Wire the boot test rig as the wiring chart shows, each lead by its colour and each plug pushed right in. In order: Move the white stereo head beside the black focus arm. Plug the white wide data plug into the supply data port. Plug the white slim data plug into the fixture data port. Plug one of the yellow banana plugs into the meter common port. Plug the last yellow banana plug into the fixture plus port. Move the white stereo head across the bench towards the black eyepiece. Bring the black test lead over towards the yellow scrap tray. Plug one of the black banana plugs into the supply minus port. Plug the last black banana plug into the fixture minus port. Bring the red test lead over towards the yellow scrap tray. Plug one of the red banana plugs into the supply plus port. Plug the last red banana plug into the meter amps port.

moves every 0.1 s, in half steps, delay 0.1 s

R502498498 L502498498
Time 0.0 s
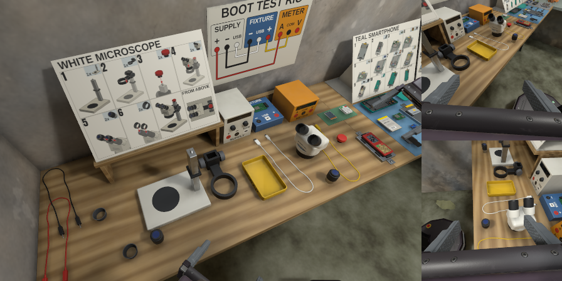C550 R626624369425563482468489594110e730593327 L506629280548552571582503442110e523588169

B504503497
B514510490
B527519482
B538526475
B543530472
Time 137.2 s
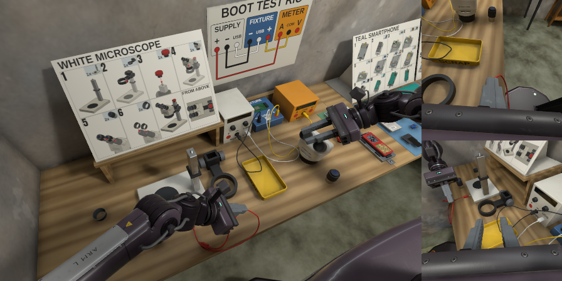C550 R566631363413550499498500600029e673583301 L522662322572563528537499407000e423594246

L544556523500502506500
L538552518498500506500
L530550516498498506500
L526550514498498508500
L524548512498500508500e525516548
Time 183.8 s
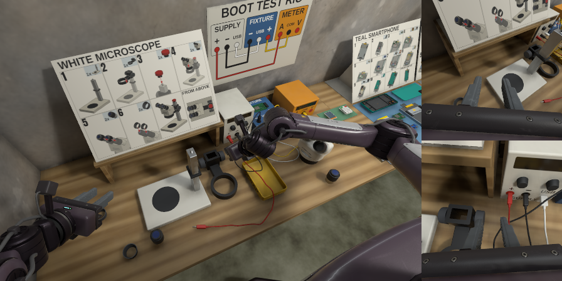C550 R514669380469579552582495557030e612616346 L428634323519559579597500476035e434586194

R461506385488454486500e458484509
R462506383488452488500e458462515
R465504386490452490500e458460513
R465504388490452492500e454462509
R465506388490452494500e454478503
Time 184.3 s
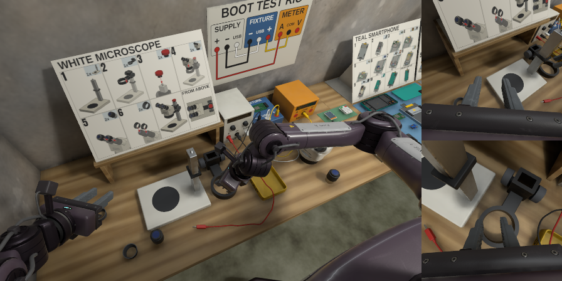C550 R503671349462588529549493587029e601611349 L428634323519559579597500476035e434586194

R465504390490454496500
R469504398490458498500
R477502422494466500500
R487500450496478502500
R496500474498490502500
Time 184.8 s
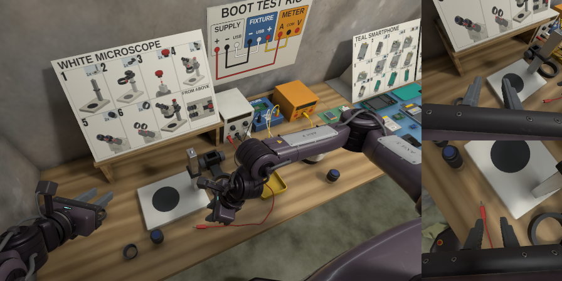C550 R494672323459591507513499599029e590609348 L428634323519559579597500476035e434586194

hold
R502498500
hold
hold
hold
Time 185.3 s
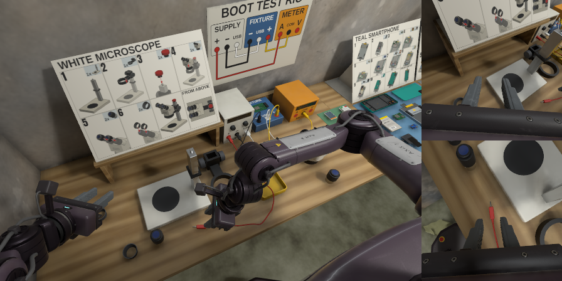C550 R493672319458591503506500600029e589610348 L428634323519559579597500476035e434586194

hold
hold
R502498500
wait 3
R496512498500498500496
R490528498500496500493
R484542498500494500500
R480548498498494500500
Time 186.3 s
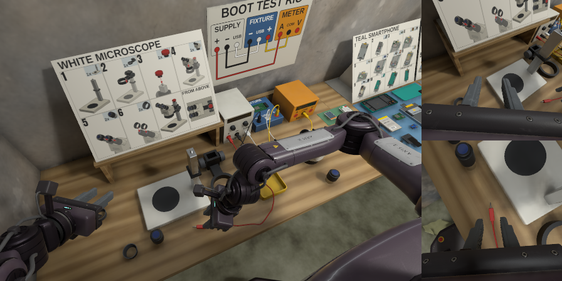C550 R491675319458591502505500600029e588611347 L428634323519559579597500476035e434586194

R484544500
R492534500
R498526498
R500522498
hold
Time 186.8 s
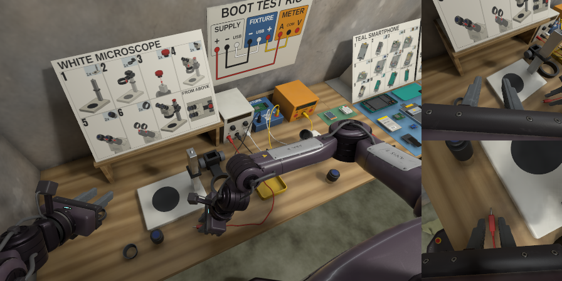C550 R487687319458591500502501600022e586616345 L428634323519559579597500476035e434586194

hold
R502498500
R502500500502500500478
hold
R502498498
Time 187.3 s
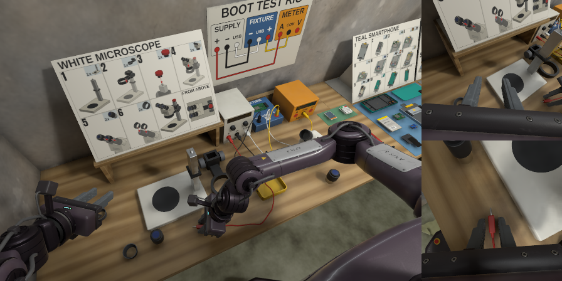C550 R487688319458591501502500600022e586616345 L428634323519559579597500476035e434586194

hold
hold
hold
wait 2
R502486498
R502470500
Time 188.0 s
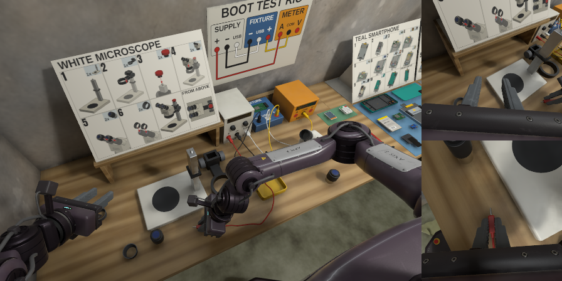C550 R487688319458591501502500600010e586616345 L428634323519559579597500476035e434586194

R506448506
R508428514500504500500
R518414536500520500500
R527408558500536500500e516440520
R533404572502544502500e520402524
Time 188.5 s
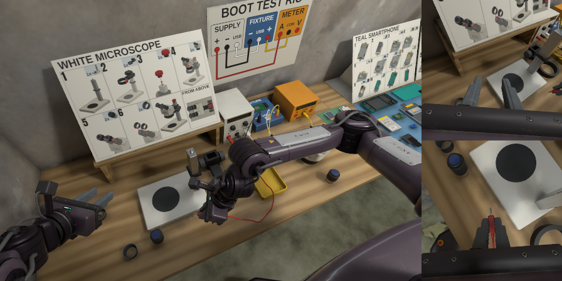C550 R490670325458591505513500599010e587609348 L428634323519559579597500476035e434586194

R535400580504546504500e526374522
R537400584504546506500e530376510
R539402585502546506500e536386498
R543414589502548506500e538398490
R549428595500550504500e534422486
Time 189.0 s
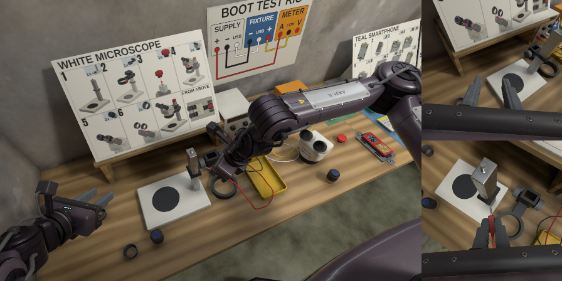C550 R499644347461588526553499585010e596579351 L428634323519559579597500476035e434585194

R557446603496552500500e528434484
R565464609494554496500e520442482
R569474613494556496500e510444480
R573478613496556496500e502448480
R573478613500556496500e490450478
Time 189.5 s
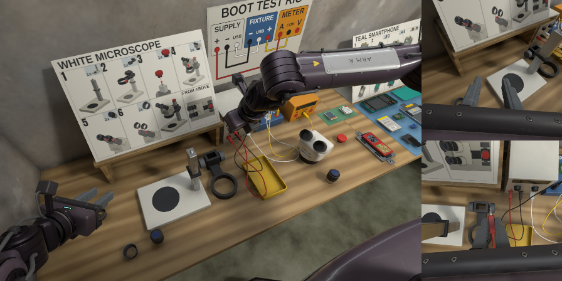C550 R516632377478590538588501547010e603560347 L428634323519559579597500476035e434586194

R573480613502556498500e480466484
R575482613504556498500e480490494
R579488609506554498500e478506502
R585500597506546500500
R593512583504536500500
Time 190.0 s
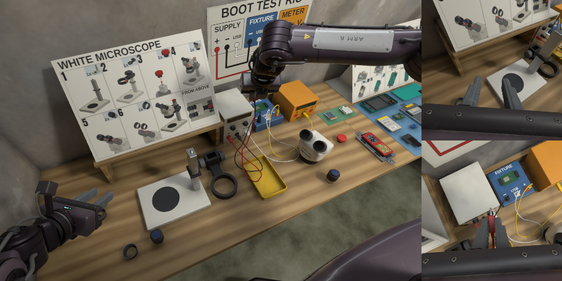C550 R536628408502589545600500497010e600554343 L428634323519559579597500476035e434586194

R603526569500524500500
R609536561498518500500
R613542555496516502500
R609544551496514502500
R605552539498512500500
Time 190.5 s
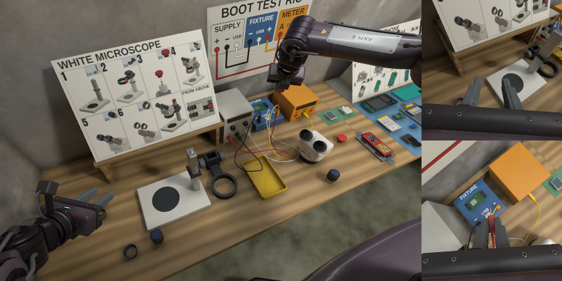C550 R565637426511590542597500475010e609561346 L428634323519559579597500476035e434586194

R600558525498506500500
R592572505498488500500
R582584487500468500500e596556487
R568580477500462502500e598562479
R552568475500464504500e578542473
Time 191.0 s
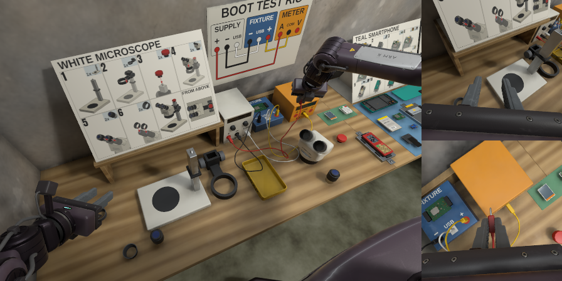C550 R590657429507591541599499486010e627571345 L428634323519559579597500476035e434586194

R530562474496462520500
R516558474491458540500
R508548478489456550500
R504540484491458550500
R498534496496468538500
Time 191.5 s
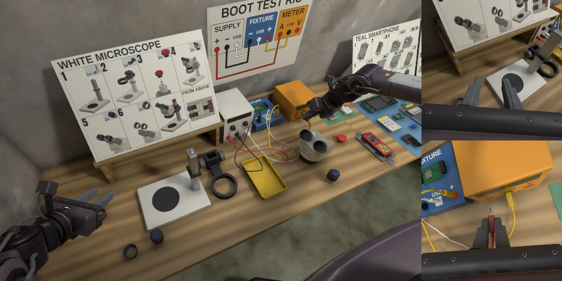C550 R596673423466589531593528523010e647583336 L428634323519559579597500476035e434586194

R494530510498482524500
R488522518498492510500
R490516518
R494506510
hold
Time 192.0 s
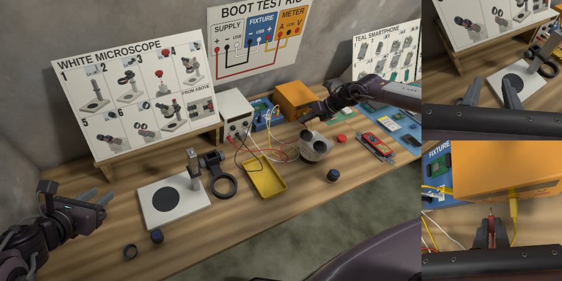C550 R594680426449583524584542534010e644589339 L428634323519559579597500476035e434586194

hold
hold
hold
R500500502500500502500
R500500504
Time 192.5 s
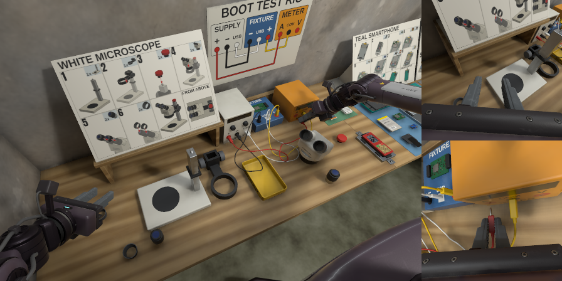C550 R594680427449583524584542533010e643590339 L428634323519559579597500476035e434586194

R500498504
R498498504502500500500
R496498506
R496498508
R496496508
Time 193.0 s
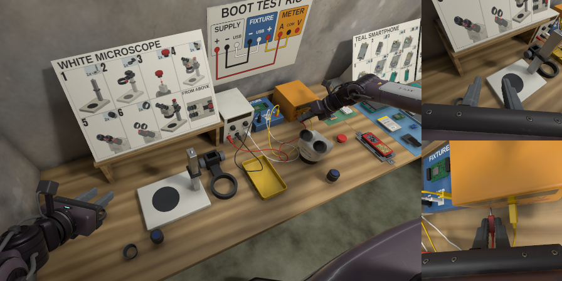C550 R593680429449582525584542534010e642590340 L428634323519559579597500476035e434586194

R498498508
R498498508
R496498510
R496498510
R496498510
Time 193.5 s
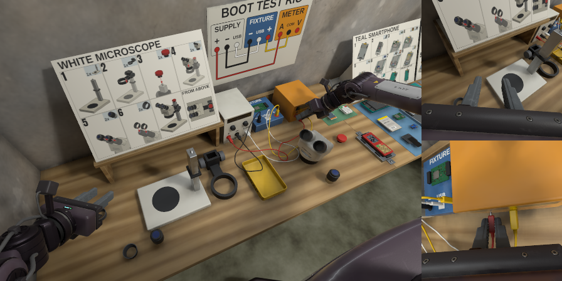C550 R593680431449582524584542534010e639591342 L428634323519559579597500476035e434586194

R496498514
R496498516
hold
R498498508
hold
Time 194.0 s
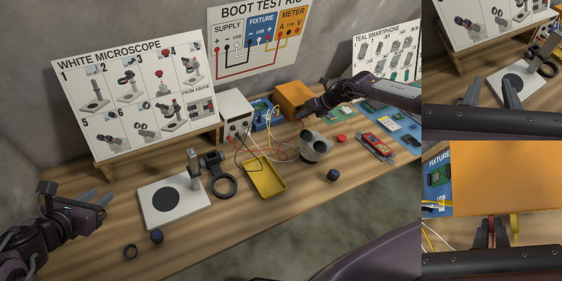C550 R592680432449583524584542534010e637591343 L428634323519559579597500476035e434586195

hold
R500498502
R502498498
hold
hold
R500498498
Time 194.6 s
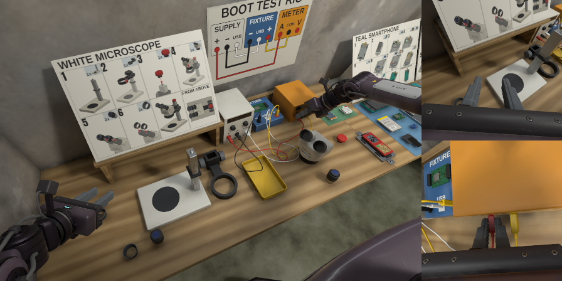C550 R592680432449582525584542534010e638591343 L428634323519559579597500476035e434586194

hold
R500498498500500500515
hold
hold
hold
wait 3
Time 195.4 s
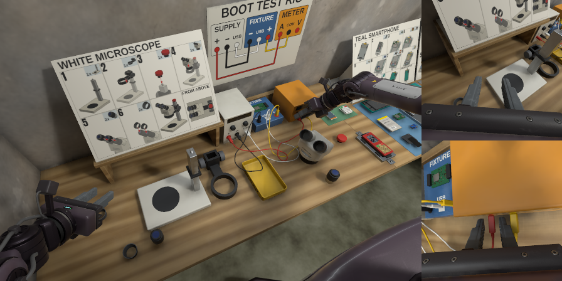C550 R592680432449582525584542534025e638591343 L428634323519559579597500476035e434586194

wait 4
R500500496
hold
hold
hold
R508484494
R514468490
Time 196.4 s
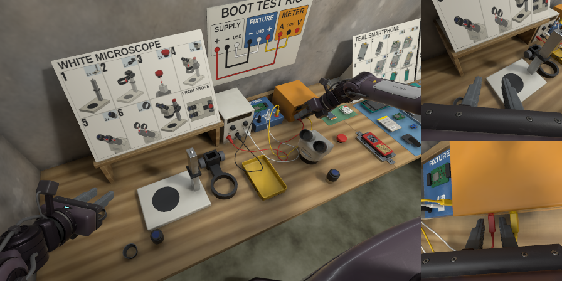C550 R592680431449582525584542533025e638591342 L428634323519559579597500476035e434586194

R522450486
R528434482502500498500
R526420480514500488500
R518414478528500476500
R506410470536500464500
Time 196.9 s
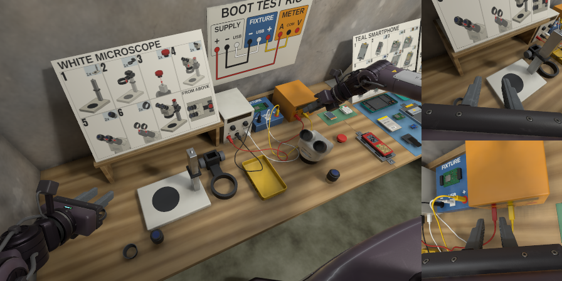C550 R598666428452583529586537535025e648584336 L428634323519559579597500476035e434586194

R498410464541500461510
R489420454534500472500
R479434442526500486524
R471446430520500498500
R465452422518500506507
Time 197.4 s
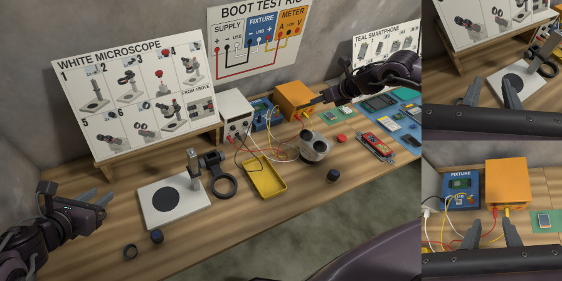C550 R596643417474579556591501541043e662581321 L428634323519559579597500476035e434586194

R463456416516500508500
R461456415516500508500
R461460417516500508500
R465462424516500508500
R475470444512498506500
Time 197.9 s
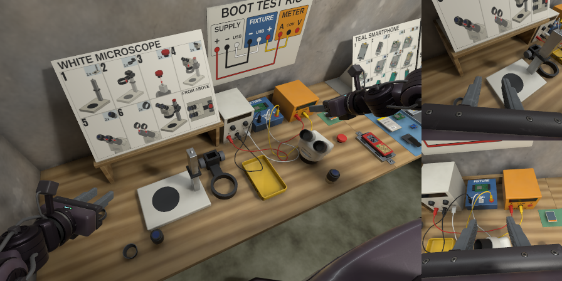C550 R586631395470567568591500541050e670589308 L428634323519559579597500476035e434586194

R484482464506498504500
R492492484502500502500
R498498494
hold
hold
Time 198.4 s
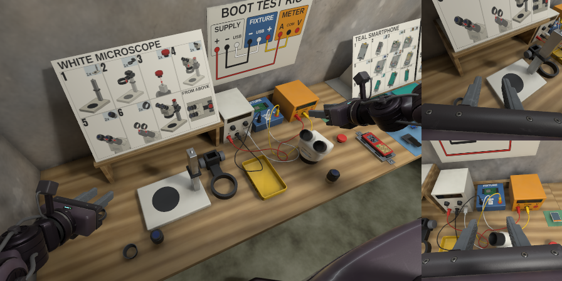C550 R581627386468561572591500541050e672591304 L428634323519559579597500476035e434586195

L502498498
hold
hold
hold
hold
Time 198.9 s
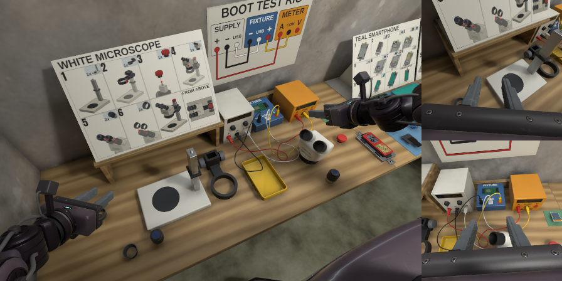C550 R581627386468561572591500541050e672591304 L428634323519559579597500476035e434586195

hold
hold
